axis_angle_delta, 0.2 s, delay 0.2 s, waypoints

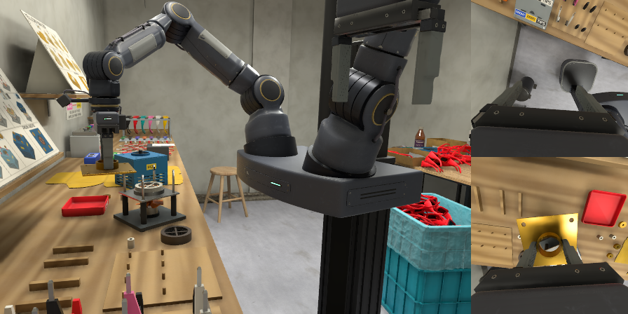R 535 -136 175, 1 0 -100, -4 -100 0, 51. L 299 439 343, 0 0 -100, 0 -100 0, 110. Base. Camera 654 744 337, -46 -87 -17, -88 47 2

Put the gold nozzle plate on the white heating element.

right position: -8.7 -2.9 0.0; rotation: 0.00 0.03 1.00 16.2; gripper: 3.9
left position: 0.0 0.0 0.0; rotation: 0.61 -0.79 -0.06 0.1
base: 0.0 0.0 0.1
